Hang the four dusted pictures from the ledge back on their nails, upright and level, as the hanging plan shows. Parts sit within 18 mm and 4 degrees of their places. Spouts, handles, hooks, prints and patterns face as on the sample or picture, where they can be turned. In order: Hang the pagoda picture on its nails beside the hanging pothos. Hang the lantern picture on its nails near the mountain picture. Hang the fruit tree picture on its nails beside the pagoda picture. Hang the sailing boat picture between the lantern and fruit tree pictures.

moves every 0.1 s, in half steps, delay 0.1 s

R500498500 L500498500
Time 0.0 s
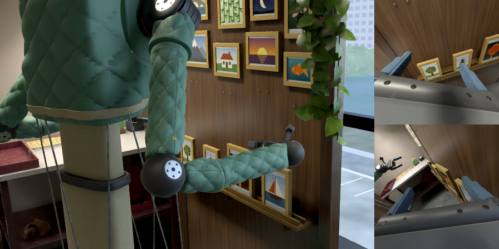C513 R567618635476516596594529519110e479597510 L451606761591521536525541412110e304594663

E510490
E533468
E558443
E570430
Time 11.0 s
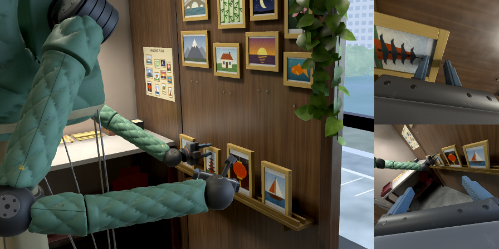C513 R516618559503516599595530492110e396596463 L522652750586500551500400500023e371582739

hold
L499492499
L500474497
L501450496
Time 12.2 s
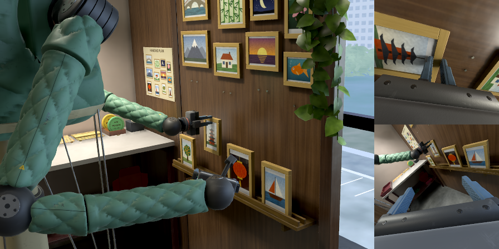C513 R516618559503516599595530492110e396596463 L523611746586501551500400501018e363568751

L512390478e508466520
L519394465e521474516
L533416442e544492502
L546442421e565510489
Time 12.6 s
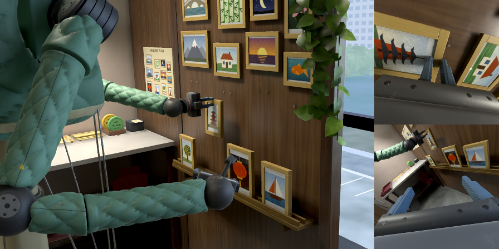C513 R516618559503516599595530492110e396596463 L527589740586500551500400500018e364560756

L555464410e578522477
L556482406e584530468
L556486403e587532463
L558488402e588532459
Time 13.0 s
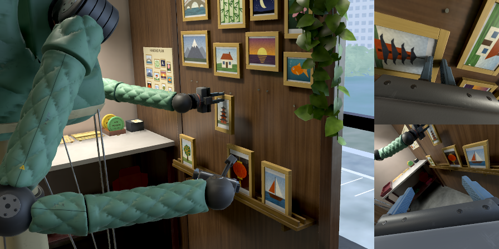C513 R516618559503516599595530492110e396596463 L539583721586500551500400500018e378564752

L556486403e588528456
L556488403e587526452
L556486403e588524447
L555488407e586522444
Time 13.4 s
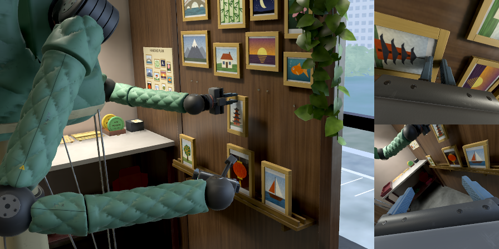C513 R516618559503516599595530492110e395596463 L551581701586500551500400500018e397570742

L553488406e584520443
L553488406e583518439
L555486404e584514434
L553486409e581510432
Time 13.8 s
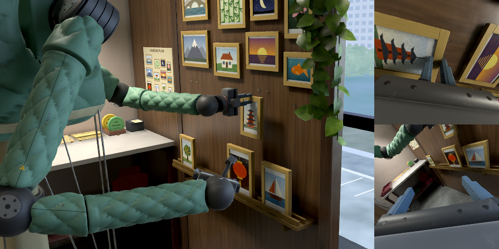C513 R516618559503516599595530492110e395596463 L564579681586500552500400500018e415574730

L556486403e581508426
L558486404e581506423
L559488409e580502422
L565488414e580496419
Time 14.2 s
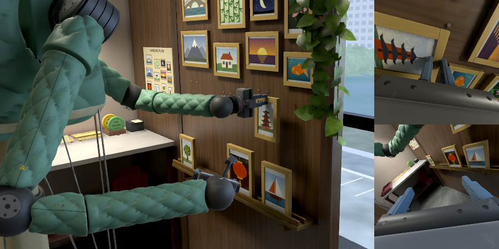C513 R516618559503516599595530492110e395596463 L577577660586500551500400500018e431576716

L569486424e576490420
L567488440e569486427
L558490460
L544490479
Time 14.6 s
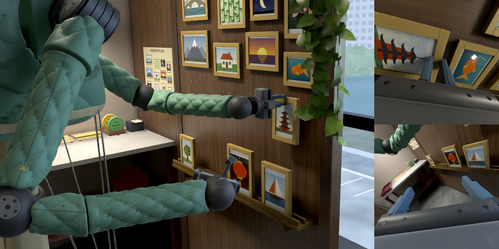C513 R516618559503516599595530492110e395596463 L592575645586500552500400500018e446575700

L523492492
hold
hold
L496496501
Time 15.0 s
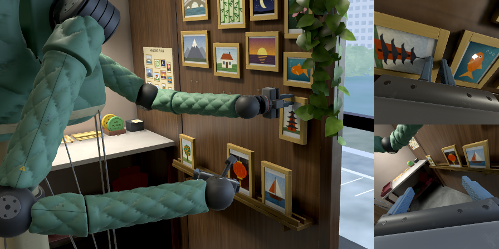C513 R516618559503516599595530492110e395596463 L597575644586500551500400500018e451573695

hold
hold
L510496507
L520496514
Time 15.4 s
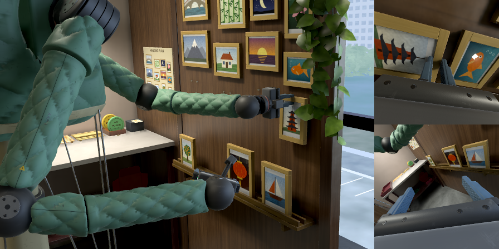C513 R516618559503516599595530492110e395596463 L597575644586500551500400500018e451573695

L522496517
L518496513
L514494511
L508496509
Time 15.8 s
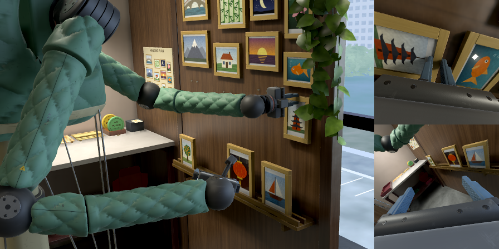C513 R516618559503516599595530492110e395596463 L602575647586500551500400500018e453572694

L503498506
L504502507
L503508506e509494494
L503514506
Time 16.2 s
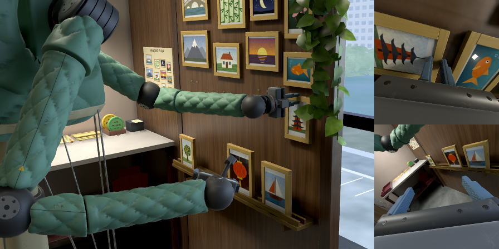C513 R516618559503516599595530492110e395596463 L603575647586500551500400500018e453572693

L500514506
L499512504
L493506501
L490498498
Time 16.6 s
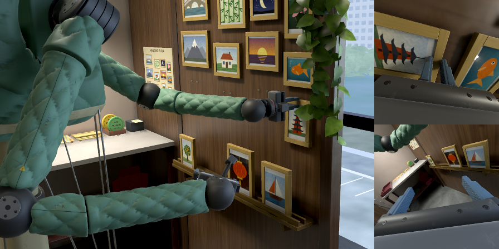C513 R516618559503516599595530492110e395596463 L603579647586500551500400500018e453572693

L489496497
hold
hold
L492496497500500500518
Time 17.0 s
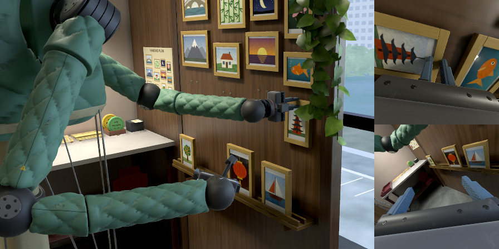C513 R516618559503516599595530492110e395596463 L602579647586500551500400500018e453572693

hold
hold
hold
L490498498
L476498490
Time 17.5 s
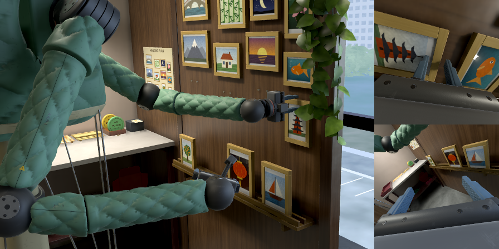C513 R516618559503516599595530492110e395596463 L601579646586500551500400500036e452573693

L456500481
L429514482e470524512
L411528492500500500500e454530525
L411546517e443532536
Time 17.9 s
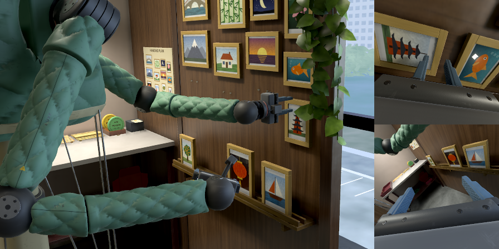C513 R516618559503516599595530492110e395596463 L593580643586500551500400500036e448576695

L416562540e436534540
L429568556e436528543
L434572561e434524542
L437570564e436520540
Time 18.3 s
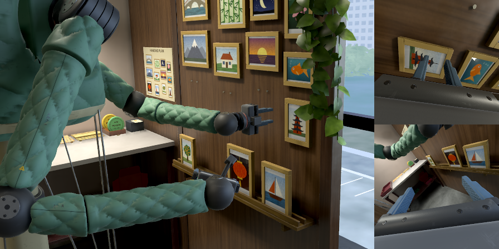C513 R516618559503516599595530492110e395596463 L576592650586500551500400500036e434583705

L436570563e435518539
L434572564e436516537
L436568563e437512533
L434570564e436512532
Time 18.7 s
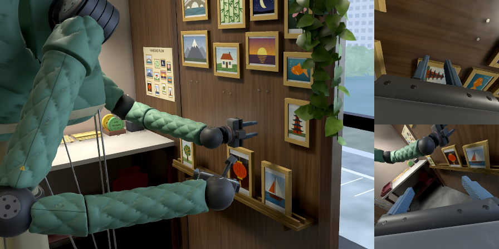C513 R516618559503516599595530492110e395596463 L563608663586500551500400500036e419587714

L437570564e439510529
L436572563e440508528
L438570563e443506525
L441564560e449504522
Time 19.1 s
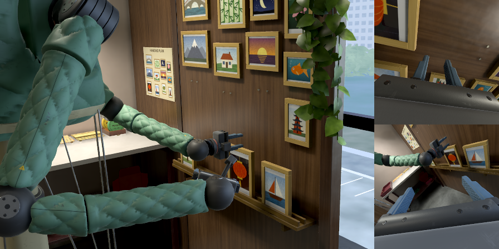C513 R516618559503516599595530492110e395596463 L550624677586500551500400500036e405589721

L444562555e455504519
L456548543
L469532531
L481516515
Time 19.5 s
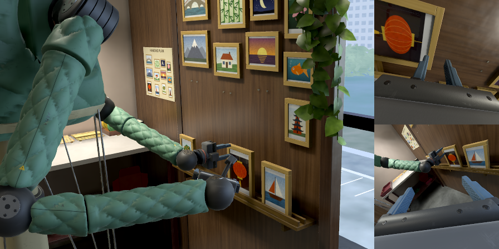C513 R516618559503516599595530492110e396596463 L539637688586500551500400500036e395590725

hold
L499496501
hold
hold
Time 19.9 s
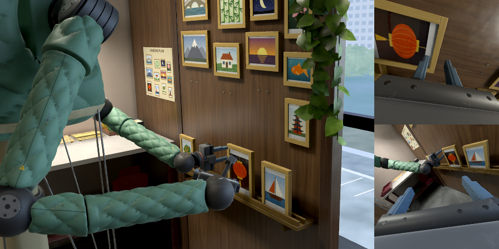C513 R516618559503516599595530492110e396596463 L537639690586500551500400500036e393590726

hold
L496496501
hold
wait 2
L513498510
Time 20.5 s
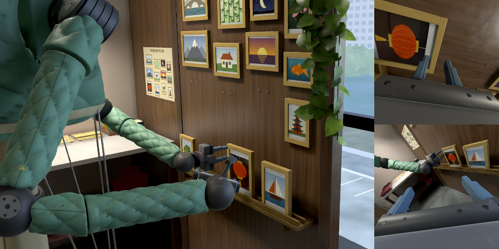C513 R516618559503516599595530492110e396596463 L537639691586500551500400500036e392590726

L531498520
L544496527e535490496
L545496529e538488496
L542496526e534490495
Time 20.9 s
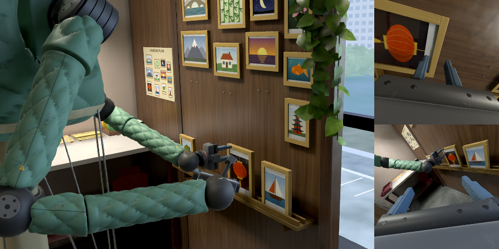C513 R516618559503516599595530492110e396596463 L542639694586500551500400500036e396589725

L534496523e527494493
L521496516e520496495
L515496510e517496495
L507496504
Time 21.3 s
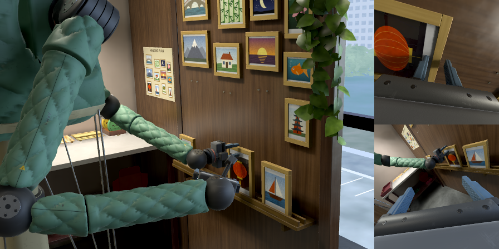C513 R516618559503516599595530492110e395596463 L550639699586500551500400500036e401587725

hold
hold
hold
L497498500500500500464
hold
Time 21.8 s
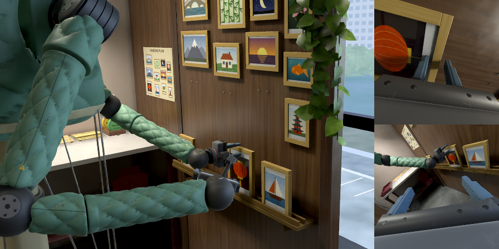C513 R516618559503516599595530492110e395596463 L552639700586500551500400500036e402587725

hold
hold
L497482503
L496460504
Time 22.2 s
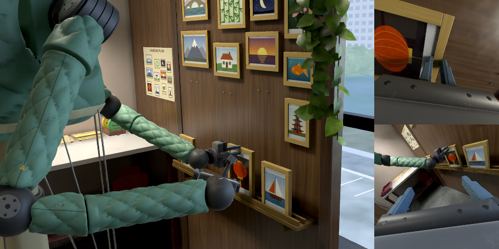C513 R516618559503516599595530492110e395596463 L552639700586500551500400500018e402587725

L493432507
L487408513e488468539
L483392525e482458551
L477390537e474454553
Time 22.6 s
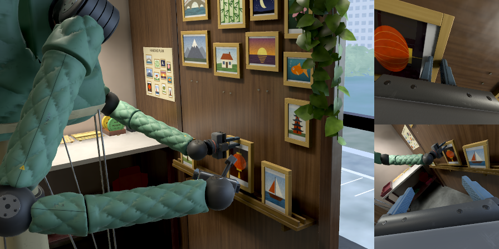C513 R516618559503516599595530492110e395596463 L550627701586501551501400500018e400583730

L468398548e465454553
L461404560e457450556
L457416570e450450555
L452426580e441448552
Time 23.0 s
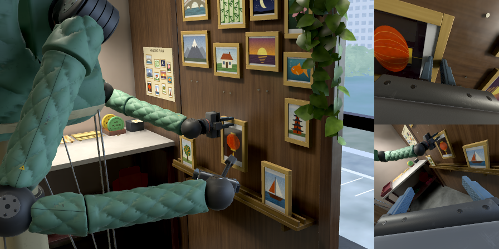C513 R516618559503516599595530492110e395596463 L545606711586501551501400500018e391573742

L448438584e437450547
L444446591e433450546
L444454594e432452542
L444460594e429452536
